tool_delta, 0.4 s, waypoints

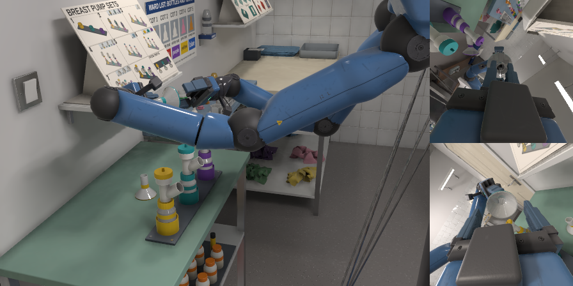R -112 353 1183, -69 -5 -72, -56 67 49, 94. L -173 347 1118, 33 29 90, -34 -85 40, 23. Base. Camera 1485, -1 39 92, 100 2 0

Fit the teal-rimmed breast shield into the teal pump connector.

R499502571 L500500500500500500477 B500500500
